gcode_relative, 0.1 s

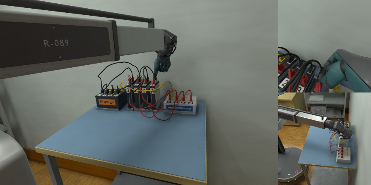R 862 -97 186, -2 39 -92, 100 -1 -3, 3, tips 14 31 121, 15 66 123, 7 33 70, -8 28 64, -17 31 56. Base. Camera 3 -329 386, 88 35 -31, 34 -94 -9

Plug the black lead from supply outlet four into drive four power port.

G91 G1 X-0.3 Y-0.7 Z-1.4 A0.9 B0.3 C-0.2 S0.0
